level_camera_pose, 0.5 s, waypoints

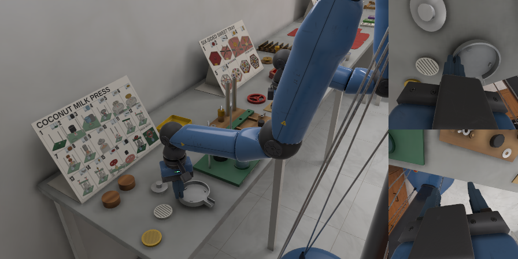R 278 661 1100, 0 100 0, 21 0 98, 61. L -91 754 815, 0 100 0, 98 0 22, 4. Base. Camera 788, -3 54 84, 100 6 0
R570665525500600500521500598061 L477688454500600500598500522004 B500500500

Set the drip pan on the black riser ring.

L494666464498600499598502518000
